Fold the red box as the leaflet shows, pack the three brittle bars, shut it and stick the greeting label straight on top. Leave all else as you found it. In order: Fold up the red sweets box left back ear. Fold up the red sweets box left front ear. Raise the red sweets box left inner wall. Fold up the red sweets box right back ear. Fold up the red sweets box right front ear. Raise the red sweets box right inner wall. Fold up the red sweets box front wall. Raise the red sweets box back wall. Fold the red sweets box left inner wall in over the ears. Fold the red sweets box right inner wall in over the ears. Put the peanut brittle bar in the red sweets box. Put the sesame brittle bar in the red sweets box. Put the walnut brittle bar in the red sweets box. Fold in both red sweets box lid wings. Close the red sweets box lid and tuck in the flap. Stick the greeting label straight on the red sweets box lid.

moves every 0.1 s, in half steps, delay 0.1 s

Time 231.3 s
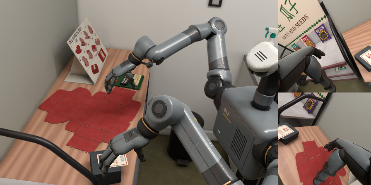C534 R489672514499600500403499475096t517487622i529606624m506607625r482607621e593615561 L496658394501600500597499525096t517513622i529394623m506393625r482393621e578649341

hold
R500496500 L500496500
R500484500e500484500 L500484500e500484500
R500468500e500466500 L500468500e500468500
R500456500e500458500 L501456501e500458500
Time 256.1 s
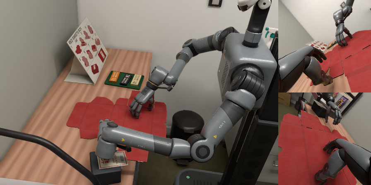C534 R517726541499600500422499437079t517498623i528595625m506593624r483595621e588672631 L478718486494585553509553416060t517491624i527415624m506415625r484415621e567687440

R503526503m500505502
R504530504504500496500 L496502501
R506530506504500507500m500506502
R509530506505500518500m500507502 L497504503
R510530504505502524500t499501501 L497514509
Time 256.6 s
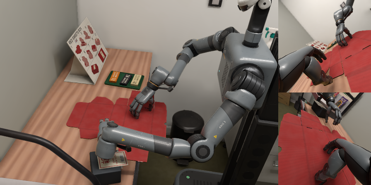C534 R517726541495600501423497437080t517498623i528595625m506592624r483595621e589673631 L478718486494585553509553416060t517491624i527415624m506415625r484415621e567687440

R510530504503500525500m500508502 L499522518
R504530504502500516500 L499518535
R500530506501500501500m500508501 L501510545
R494530506500500483500t501500500 L499502535
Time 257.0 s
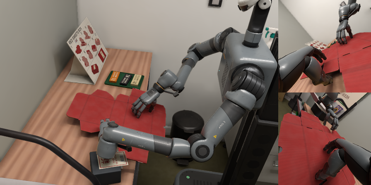C534 R519726541476597503424483437078t516500624i528595625m506594625r483595621e596679631 L479720491494585553509553416060t517492624i527415624m506415625r484415621e567688442

R492530506498500470500 L497496520
R489530506498500465500t501500500i500498501m500502500 L497488520
R492530506498500465500t501506501i500495501m500499500 L499484527t501496500
R496530507500500477500t501510501i500494501m500498500 L499478533
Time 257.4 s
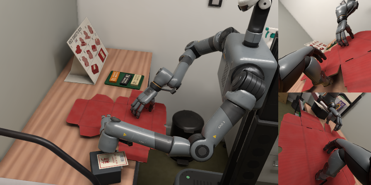C534 R518726541491600502422494437079t516499624i528595625m506594625r483595621e590674631 L480719497494585553509553416063t516494623i527415624m506415625r484415621e568690444

R502530507t501509501 L502472535t501496500
Ri500497500 L502474541
R504530507503500494500t501505500i500498500m500500501 L502482547
Rt501503500i500499500m500501501 L501496551
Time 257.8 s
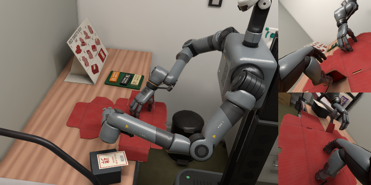C534 R517726541499600500422499437077t516500624i528593625m506593624r483595621e587672630 L481713504494585553509553416061t517492623i527415624m506415625r484415621e568690445

Rt501502500 L501508554t501497501
L502520549
Ri500499500m500501501 L502530541
Rt500501500i500501500 L499536530t500498500
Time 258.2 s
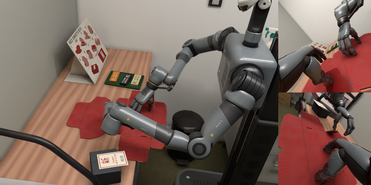C534 R517726541499600500423499437077t516500624i528593625m506593624r483595621e587672630 L482714515494585553509553416060t517491624i527415624m506415625r484415621e568692449

L499528518t500498500i500503501m500503500r500503500
L504496504503500500500t500497500i500505501m500505500r500505500
Rm500501501 L514464491t500501500i500501500m500501500
L525440474503502500500t500491499i500505499m500502499
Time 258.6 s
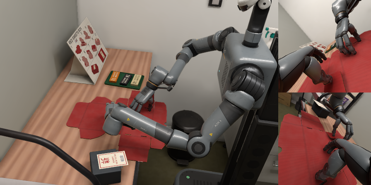C534 R517726541499600500423499437077t516500624i528594625m506593624r483595621e587672630 L483718520494585553509553416056t517489624i527417625m506416625r484416621e569693452

Rt501500500 L532430461506502500500t501477496i499512498m500506498
L536438446506502500500t502467492i499518497m500510498
L540450433504502499500t500507501i500496501m500500501
Rm500501501 L546464427504502499500t499519503
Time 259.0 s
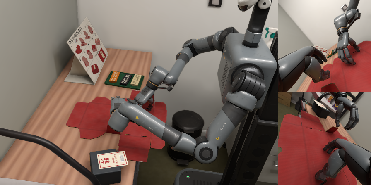C534 R517726541499600500423499437077t517500623i528594625m506593624r483595621e587672630 L490703511494583556507556418025t518468621i526430623m506424623r484419621e575694444

L553478428504502499500i501489501
L560500433504502499500
L567520440504502499500
R503530506 L570532442504502499500
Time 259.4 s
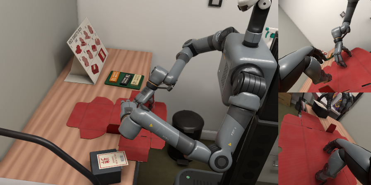C534 R517726541499600500423499436078t517500623i528594625m506593624r483595621e587672630 L501697498494581558507558419048t517485624i527420625m506420625r484419621e587695436

L570534442504502499500
L570534442504504499500
L568538447504504499500
L563550452504502499500
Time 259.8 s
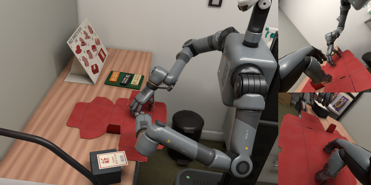C534 R517726541499600500423499436078t517500623i528594625m506593624r483595621e587672630 L519704483495579561506561421050t517487624i527420624m506420625r484419621e605697432

L553564462
L535580481
L518588504501502499500
L510576535
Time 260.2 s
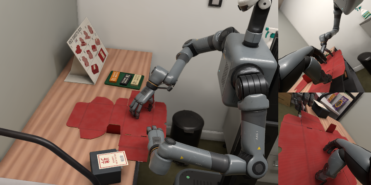C534 R517726541499600500423499436078t517500623i528594625m506593624r483595621e587672630 L530714476495578562505563422050t517487624i527420624m506420625r484419621e618697432

L508554558
L507524559
L504498548
L496464533
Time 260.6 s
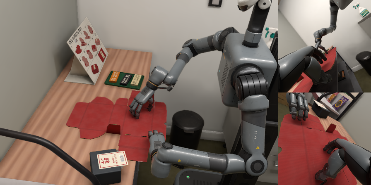C534 R517726541499600500423499436078t517499623i528594625m506593624r483595621e587672630 L534728486496577563505563423050t517487624i527420624m506420625r484419621e620700438

L490436521
L490436521
L495450531t500498500
L501466542
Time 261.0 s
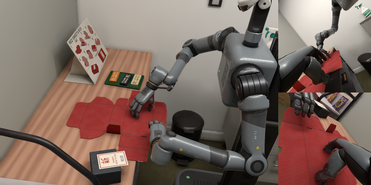C534 R517726541499600500423499436078t517499623i528594625m506593624r483595621e587672630 L533719491496578563505563422051t517488624i527420624m506420625r484419621e620699437

L506480551
L511498555t500497500
L509514554t501497500
L505526549t501497500
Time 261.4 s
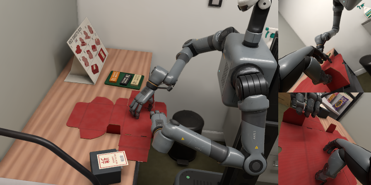C534 R517726541499600500423499436078t517499623i528594625m506593624r483595621e587672630 L535712501496578563505563422052t516488624i527420624m506420625r484419621e621700439

L502534541
L499538530t501497500
L497534520
L496522510
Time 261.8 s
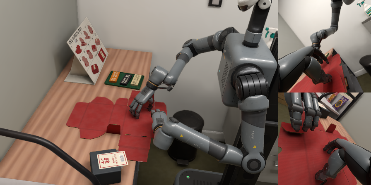C534 R517726541499600500423499436078t517499623i528594625m506593624r483595621e587672630 L537719511496578563505563422049t517485624i527420624m506420625r484419621e621702443

Lt500501500
hold
Lt500502500
L496500501t500503500
L497478497
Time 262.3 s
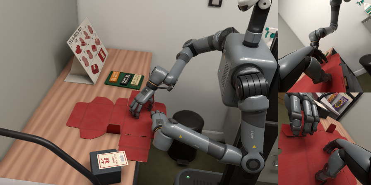C534 R517726541499600500423499436078t517499623i528594625m506593623r483595621e588672630 L537721512496578563505563422047t517484623i527420624m506420625r484419621e621702443

L498452490t500503500
L493430476t500503500
L484420459
L472430440t499500500
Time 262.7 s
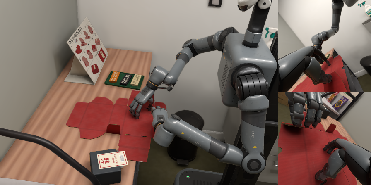C534 R517726541499600500423499436078t517500623i528594625m506593624r483595621e587672630 L537711510496578563505563422050t517487623i527420624m506420625r484419621e621701441

L464448426t500499500
L461478414
L462504407
L465518404
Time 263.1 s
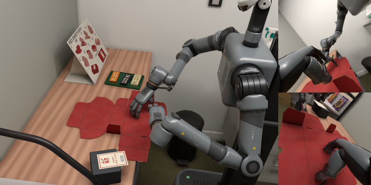C534 R517726541499600500423499436078t517499623i528594625m506593624r483595621e587672630 L530700494496578563505563422050t517487623i527420624m506420625r484419621e614699435

L467526404
L467528404
L466530406
L466536411
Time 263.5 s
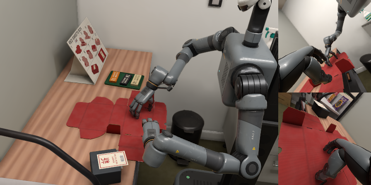C534 R517726541499600500423499436078t517499623i528594625m506593624r483595621e587672630 L524704473496577563505563423050t517487623i527420624m506420625r484419621e609696430

L469550420
L475572451
L481590488
L488584527
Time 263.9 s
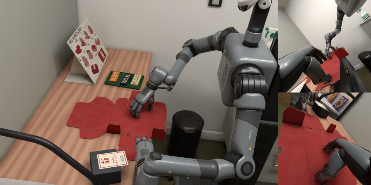C534 R517726541499600500423499436078t517499623i528594625m506593624r483595621e587672630 L518713457496577563505564423050t517487623i527420624m506420625r484419621e602694427

L492564554
L498530559
L501498554
L501454540
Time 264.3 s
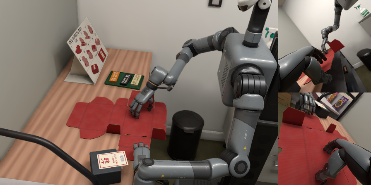C534 R517726541499600500423499436078t517499623i528594625m506593624r483595621e587672630 L517728464496577563505563423050t517487623i527420624m506420625r484419621e601697433

L499418527
L500410525
L500418531
L501426542
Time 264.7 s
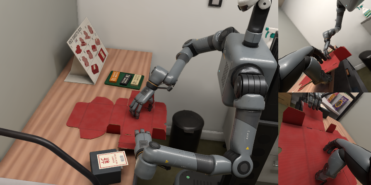C534 R517726541499600500423499436078t517499623i528594625m506593624r483595621e587672630 L518713472496578563505563422050t517487623i527420624m506420625r484419621e604697432

L502434552t499499500
L502444564
L504452571
L504464576t500498500
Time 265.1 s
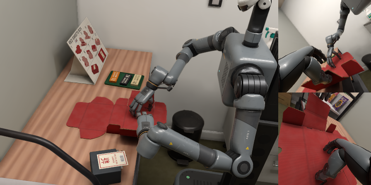C534 R517726541499600500423499436078t517499623i528594625m506593624r483595621e587672630 L519698483496578563505563422051t516488624i527420624m506420625r484419621e603697433

L504476582
L504490585t501497500
L505500581
L502502549
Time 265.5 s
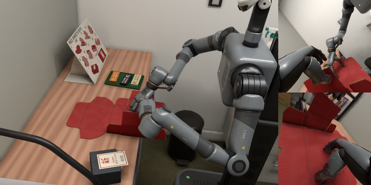C534 R517726541499600500423499436078t517499623i528594625m506593624r483595621e587672630 L521692501496578563505563422051t516487624i527420624m506420625r484419621e601699436

hold
hold
hold
L496502501
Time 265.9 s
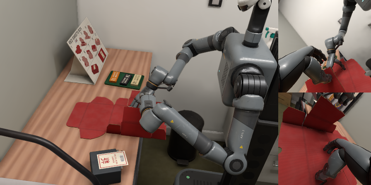C534 R517726541499600500423499436078t517499623i528594625m506593624r483595621e587672630 L522692507496578563505563422050t517486624i527420624m506420625r484419621e601700438

hold
L493504502
Lt500499500
L493504502
hold
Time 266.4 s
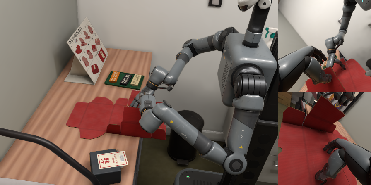C534 R517726541499600500423499436078t517499623i528594625m506593624r483595621e587672630 L521692507496578563505563422049t517486624i527420624m506420625r484419621e601700438

hold
L541506484t500500501
L573512471
L535530481492500500500t500501500e545498494
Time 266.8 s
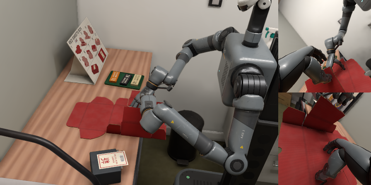C534 R517726541499600500423499436078t517499623i528594625m506593623r483595621e587672630 L522693507496578563505563422049t517486624i527420624m506420625r484419621e605700437

L473548502482500499500e480498500
L435554526480500497500e438498504
L428548539479498496500t500503500i500498501m500497500r500498500e429498507
L451534530477488495500t500508500i501492500m500492500r499492500
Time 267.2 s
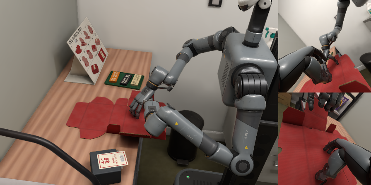C534 R517726541499600500423499437078t517500623i528594625m506593624r483595621e587672630 L526700505496583556505556417050t517486624i527420624m506420625r484419621e605700437

L478524517477478492500t500513500i501487500m500487500r499487500
L487524513479474493500t500512500i501488500m500488500r499488500
L486526514479474493500
L486530514477474492500i500498500
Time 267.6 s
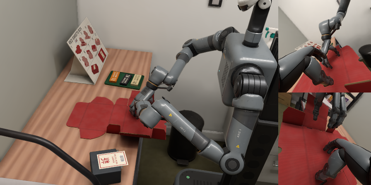C534 R517726541499600500423499436078t517499623i528594625m506593623r483595621e587672630 L518708510496591541517541410070t517496624i528409625m506410625r483409621e599699438

L487532513477474492500
L490534510477474492500
L490534507477474492500
L493536504477474492500
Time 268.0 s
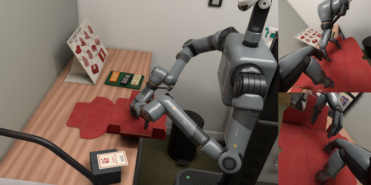C534 R517726541499600500423499436078t517499623i528594625m506593623r483595621e587672630 L516715513495598522539522410080t517501624i528405625m506405625r483405621e598700439

L496536504479474490500
L496528504479474490500
L494522503479476493500
L496524501487484496500
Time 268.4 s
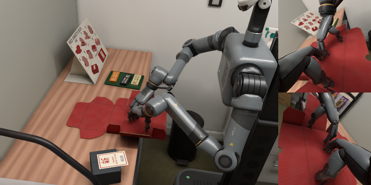C534 R517726541499600500423499436078t517499623i528594625m506593623r483595621e587672630 L515722513500600504557504418080t517501624i528405625m506405625r483405621e597701443

L497530500
L497532500
L497530500
L497530497
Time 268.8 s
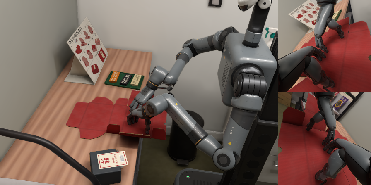C534 R517726541499600500423499436078t517499623i528594625m506593623r483595621e587672630 L515726513501600499563499422079t517501624i528405625m506406624r483405621e598702444

L497530497
Lm500498501
hold
R501526504 Lm500497501
R501506504 L497532497i500499499
R502482507t500503501i499494500m500497501r501491500e495480511 Lt501499499i500498499
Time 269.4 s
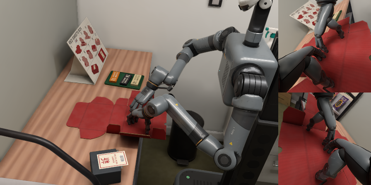C534 R517726541499600500423499437078t516500623i528595625m506594623r483595621e587672630 L515727513499600500563501422079t517502624i528406625m506407624r483405621e598702444

R496462518499498499500t500516501i499487501m500492501 Lm500495502
R491450533493496504500t501531499i498480500m500489500
R488442550485492510500t502540493i498477498m500487499r500497500 Lt500497500i500498500m500494502
R483436561479486516500t500491499i500503499m500498500r500496500 L499532496t500497501i500500501
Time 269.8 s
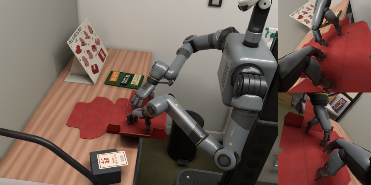C534 R518718545499600499424498436053t517515625i527582626m506588625r484587621e589667635 L515727514499600500563501422081t517503623i528405624m506407623r483405621e598702444

R470450571478484517500t499483501i501506500m500497500r500495500 Lt500496501i500501501m500493503
R456472574476484516500t499485502i500504501m500495501r501492500
R450490566478488514500t500496500i500501500m500497500r500497500
R450500557480490514500t500499500i500501500 Lt500495501m500491502
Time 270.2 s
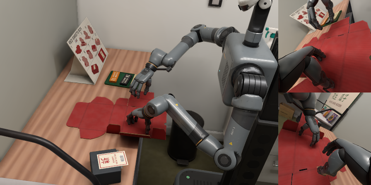C534 R513707559487597481433477429049t517514624i526579625m506581625r484581621e599653646 L515727514499600500563501422081t517503623i528405625m506407624r483405621e598702444

R453506554483490514500e499478504
R451506556485490513500e504524496 Lm500490502
R451508553482488513500e511570486 Lt501495501
R447518546479486516500 L500534497496500501500m500490502
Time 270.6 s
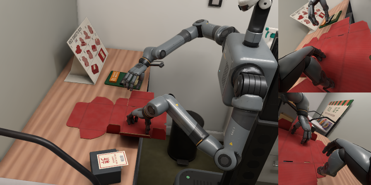C534 R502706571478592467442460429050t517514624i527580625m506580624r484580621e600649647 L515727513499600500563501422080t517503623i528405625m506407624r483405621e598702444

R435536535478484517500 L503534497497500511500t501495501
R439546519476484519500 L504534496500500520500m500489501
R455544506478484520500 L504534496502502524500t501494501m500489500
R472540495482488516500 L504534496500502520500
